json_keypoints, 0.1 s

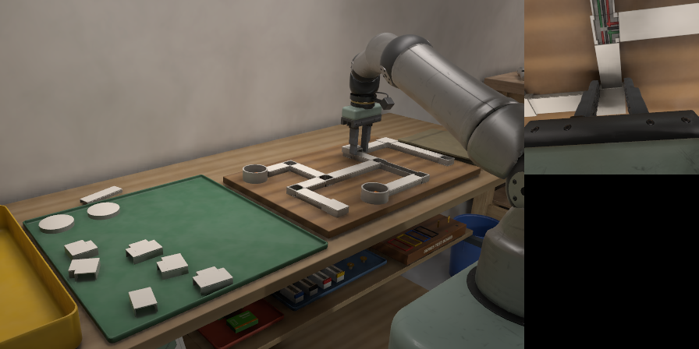R 659 -365 53, 0 0 -100, 1 100 0, 34. Camera -166 642 477, 72 -58 -37, -63 -78 1
{"arm": {"points": [658.9, -364.8, 173.5, 658.8, -392.3, 53.6, 659.5, -338.2, 53.4]}}

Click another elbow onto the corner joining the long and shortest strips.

{"arm": {"points": [658.7, -364.9, 165.4, 658.8, -389.3, 45.5, 659.4, -341.2, 45.3]}}
